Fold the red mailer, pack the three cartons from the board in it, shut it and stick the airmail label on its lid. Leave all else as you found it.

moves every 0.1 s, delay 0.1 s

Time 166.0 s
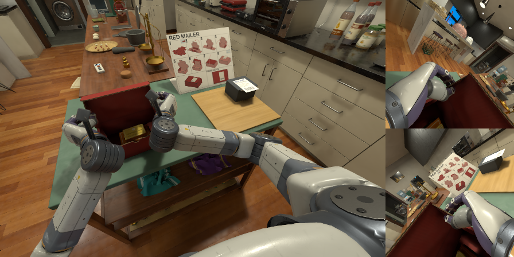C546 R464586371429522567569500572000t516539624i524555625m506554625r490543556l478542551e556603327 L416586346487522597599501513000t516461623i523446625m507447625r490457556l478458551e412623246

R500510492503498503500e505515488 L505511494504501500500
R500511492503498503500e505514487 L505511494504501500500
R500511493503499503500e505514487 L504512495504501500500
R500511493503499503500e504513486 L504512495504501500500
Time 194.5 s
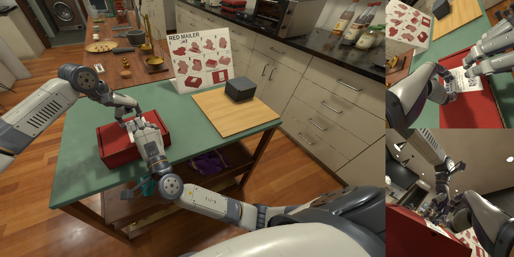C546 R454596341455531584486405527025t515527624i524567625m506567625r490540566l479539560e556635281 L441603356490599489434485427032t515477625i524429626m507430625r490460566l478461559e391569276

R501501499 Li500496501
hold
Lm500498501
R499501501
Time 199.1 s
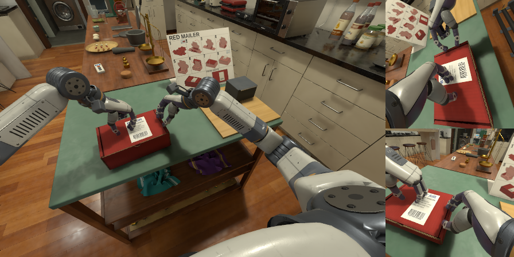C546 R471603362450584478453495588031t516524625i524570625m506570625r490540566l479539560e574604322 L439603347489599488434483427032t515477625i523430626m506430625r490460566l478461559e385570269

R499505501 L513498474
R499492501 L507484486
R503479503502500499500t489499499 L499473496500499500500i500499500
R510471505504498498500t500499500 L492472496501496500500
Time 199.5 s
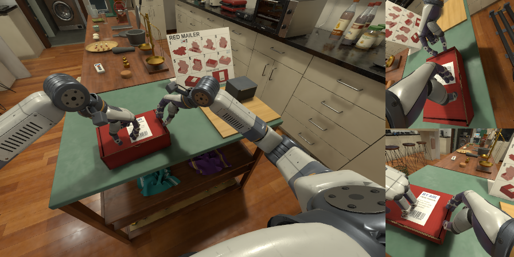C546 R471602362451585478453496588032t509524624i524570625m506570625r490540566l479539560e574603322 L444600336488599487434483427031t515477625i524431626m506430625r490460566l478461559e382571265

R519473507507497496500t508500501 L482478490503491499500e485487484
R528477512510495493500t509501501 L470484485506484498500e476493468
R533480515511494492500t506501500 L460489481508479497500
R534482516511494492500 L453490478510475497500
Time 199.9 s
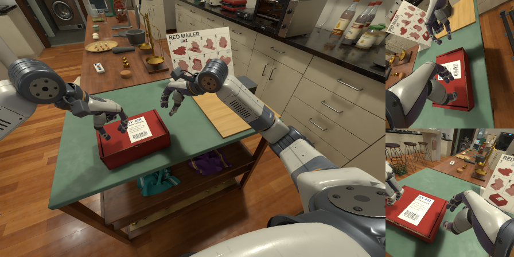C546 R479591365457589485449490585032t512523625i524570625m506570625r490540566l479539560e577596326 L436591333491599491445488418032t515477625i524430625m506430625r490460566l478461559e376566258

R531485514510494493500 L449489476511473497500
R525488511509495494500 L449489475511473497500
R518492508506497496500 L451490476510474497500
R508497503 L457491479508478497500
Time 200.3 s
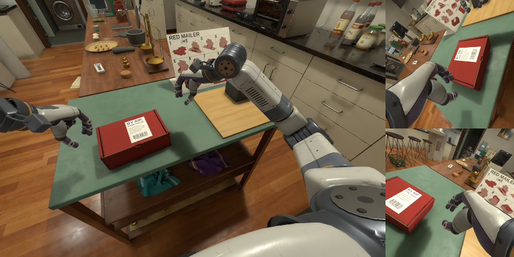C546 R492584372468595496441483579031t515524624i524570625m506570625r490540566l479539560e586589326 L416586323497600505480505402032t515477625i524430625m506430625r490460566l478461559e365566234

L464493483507481497500
L473494487506485498500
L481496491504490499500
L491498496502495500500
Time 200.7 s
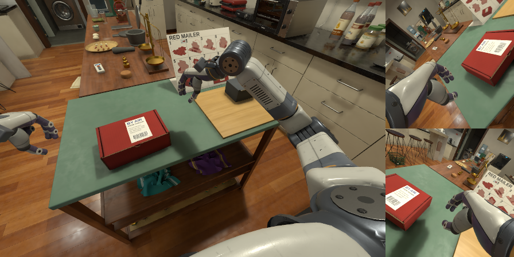C546 R495584373469595497440483578031t515524624i524570625m506570625r490540566l479539560e587588326 L400583316498599516510516402032t515477625i524430625m506430625r490460566l478461559e362564216

hold
hold
hold
R500500500
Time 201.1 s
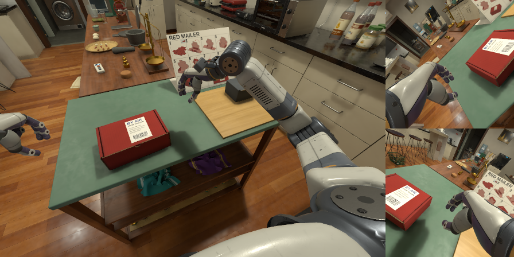C546 R495584372469595497440483578031t515524624i524570625m506570625r490540566l479539560e587588326 L398582315498598518514518403032t515477625i524430625m506430625r490460566l478461559e362564214

hold
hold
hold
hold
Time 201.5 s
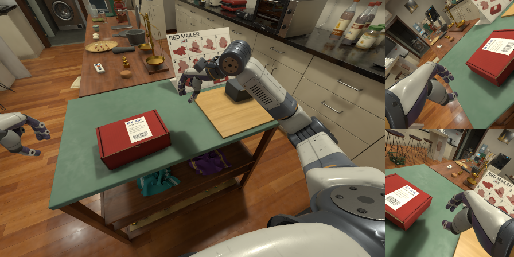C546 R495584373469595497440483578031t515524624i524570625m506570625r490540566l479539560e587588326 L398582315498598518514518403032t515477625i524430625m506430625r490460566l478461559e362564214

hold
hold
hold
hold
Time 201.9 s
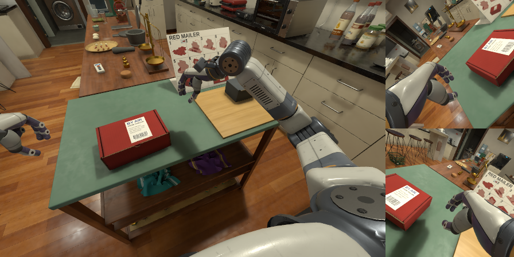C546 R495584373469595497440483578031t515524624i524570625m506570625r490540566l479539560e587588326 L398582315498598518514518403032t515477625i524430625m506430625r490460566l478461559e362564214

done
